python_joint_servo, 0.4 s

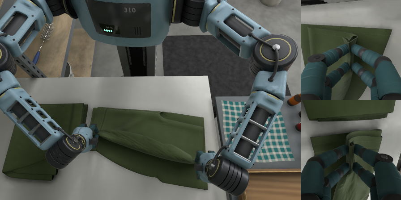R joints 94 19 -113 74 -60 88 45, 441 -96 71, -45 -3 -89, -89 -6 45, 2, tips 18 -10 130, 19 8 132, -19 8 132, -19 -9 131. L joints 103 46 -118 75 -70 86 27, 512 315 106, -22 -1 -98, 97 5 -22, 0, tips 18 7 132, 19 -9 132, -19 -8 132, -19 9 131. Torso joints 672. Base. Camera 598 148 790, -41 -5 -91, -10 99 0
right.servo_j([1.642, 0.338, -1.973, 1.295, -1.053, 1.543, 0.785])
right.gripper.move(0.002)
right.move_thumb(0.018, -0.010, 0.130)
right.move_index(0.019, 0.008, 0.132)
right.move_middle(-0.019, 0.008, 0.132)
right.move_ring(-0.019, -0.009, 0.131)
left.servo_j([1.801, 0.801, -2.057, 1.303, -1.226, 1.501, 0.469])
left.gripper.move(0.000)
left.move_thumb(0.018, 0.007, 0.132)
left.move_index(0.019, -0.009, 0.132)
left.move_middle(-0.019, -0.008, 0.132)
left.move_ring(-0.019, 0.009, 0.131)
torso.move(0.672)
base.move(0.000, 0.000, 0.000)

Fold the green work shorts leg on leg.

right.servo_j([1.727, 0.414, -1.977, 1.486, -1.046, 1.510, 0.871])
right.gripper.move(0.000)
right.move_thumb(0.018, 0.019, 0.112)
right.move_index(0.019, -0.034, 0.096)
right.move_middle(-0.019, -0.033, 0.097)
right.move_ring(-0.019, 0.032, 0.098)
left.servo_j([1.957, 0.987, -2.045, 1.601, -1.263, 1.564, 0.604])
left.move_thumb(0.019, -0.024, 0.111)
left.move_index(0.019, 0.034, 0.097)
left.move_middle(-0.019, 0.034, 0.097)
left.move_ring(-0.019, -0.033, 0.098)
